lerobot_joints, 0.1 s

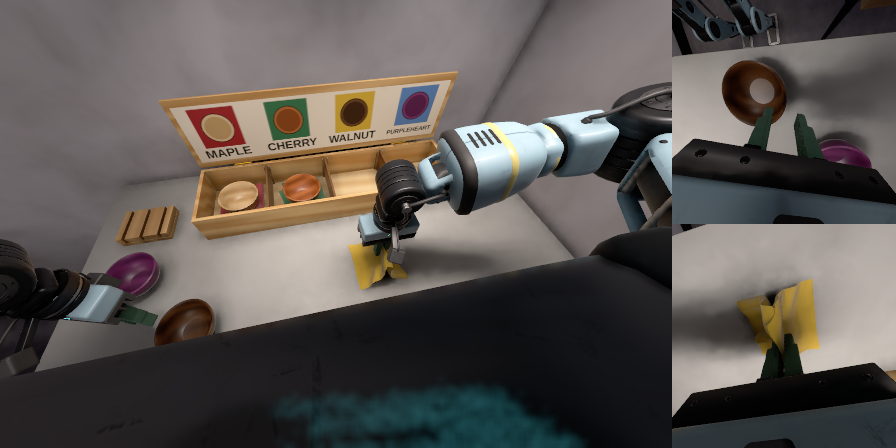R joints 112 41 -112 123 -100 72 -97, 375 -168 75, -1 -1 -100, 0 100 -1, 4. L joints 82 83 -79 132 86 -76 30, 314 333 97, -6 -17 -98, 30 94 -18, 31. Torso joints 464. Base. Head -12 55. Camera 147 -14 550, 56 -11 -82, -20 -98 0
{"right_j1.pos": 111.7, "right_j2.pos": 41.3, "right_j3.pos": -112.3, "right_j4.pos": 123.2, "right_j5.pos": -99.7, "right_j6.pos": 72.3, "right_j7.pos": -97.0, "right_grip.pos": 4, "left_j1.pos": 82.3, "left_j2.pos": 83.2, "left_j3.pos": -78.6, "left_j4.pos": 132.0, "left_j5.pos": 86.4, "left_j6.pos": -75.7, "left_j7.pos": 30.0, "left_grip.pos": 28, "t1.pos": 464.1, "forward.pos": 0.0, "left.pos": 0.0, "turn_left.pos": 0.0, "pan.pos": -11.5, "tilt.pos": 55.4}

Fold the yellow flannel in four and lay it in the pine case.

{"right_j1.pos": 115.1, "right_j2.pos": 42.4, "right_j3.pos": -109.6, "right_j4.pos": 124.7, "right_j5.pos": -95.1, "right_j6.pos": 75.2, "right_j7.pos": -97.8, "right_grip.pos": 5, "left_j1.pos": 82.3, "left_j2.pos": 83.2, "left_j3.pos": -78.6, "left_j4.pos": 132.0, "left_j5.pos": 86.4, "left_j6.pos": -75.7, "left_j7.pos": 30.0, "left_grip.pos": 28, "t1.pos": 464.2, "forward.pos": 0.0, "left.pos": 0.0, "turn_left.pos": 0.0, "pan.pos": -11.5, "tilt.pos": 55.4}
